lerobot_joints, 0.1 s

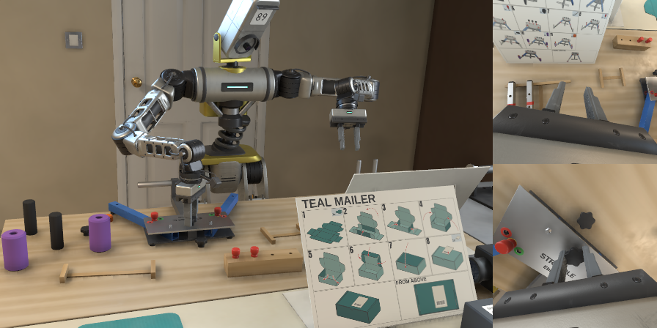R joints 52 39 -54 84 60 -96 -20, 495 -245 62, 0 0 -100, 82 -58 0, 29. L joints 77 77 -70 126 72 -69 36, 457 275 253, 57 -15 -81, -26 -97 -1, 36. Torso joints 419. Base. Camera 1925 -550 670, -91 30 -28, 30 95 4
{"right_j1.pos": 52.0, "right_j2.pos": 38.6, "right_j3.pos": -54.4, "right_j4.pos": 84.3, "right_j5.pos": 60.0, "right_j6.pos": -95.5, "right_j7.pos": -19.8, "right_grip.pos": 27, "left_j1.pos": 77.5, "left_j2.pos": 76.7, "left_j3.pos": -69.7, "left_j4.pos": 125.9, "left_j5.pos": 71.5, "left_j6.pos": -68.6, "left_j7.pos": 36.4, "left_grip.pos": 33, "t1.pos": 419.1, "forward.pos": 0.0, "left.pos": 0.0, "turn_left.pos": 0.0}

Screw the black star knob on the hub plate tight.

{"right_j1.pos": 49.7, "right_j2.pos": 37.1, "right_j3.pos": -50.1, "right_j4.pos": 84.3, "right_j5.pos": 57.2, "right_j6.pos": -97.9, "right_j7.pos": 7.6, "right_grip.pos": 23, "left_j1.pos": 77.4, "left_j2.pos": 76.8, "left_j3.pos": -69.8, "left_j4.pos": 126.0, "left_j5.pos": 71.5, "left_j6.pos": -68.6, "left_j7.pos": 36.4, "left_grip.pos": 33, "t1.pos": 419.3, "forward.pos": 0.0, "left.pos": 0.0, "turn_left.pos": 0.0}
